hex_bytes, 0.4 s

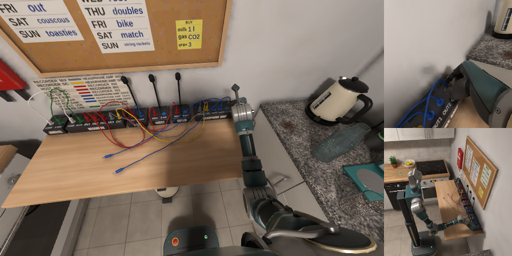R 207 515 581, -39 63 67, 87 2 49, 0, tips 14 37 124, 16 58 126, 7 44 65, -10 42 58, -21 41 53. Base. Head -7 52. Camera 1528, 0 79 62, 100 0 0

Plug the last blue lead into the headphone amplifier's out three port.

7D07FF854800800800FF980080080080B7F38008008008007F38037F67FC80D7F2800800800800800
